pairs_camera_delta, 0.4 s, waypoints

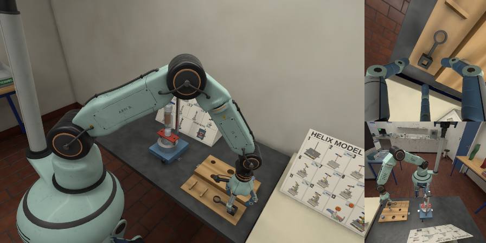R 211 318 872, -5 82 58, 62 -43 66, 75, tips 0 -46 147, 39 23 146, -40 23 146. Base. Camera 1551, 5 -81 -58

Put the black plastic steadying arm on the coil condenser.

position x=+0 y=+4 z=+3 grip=-14 thumb thumb_x=+0 thumb_y=+12 thumb_z=+0 index index_x=-10 index_y=-6 index_z=+0 middle middle_x=+10 middle_y=-6 middle_z=+0 | base forward=+0 left=+0 turn_left=+0.0
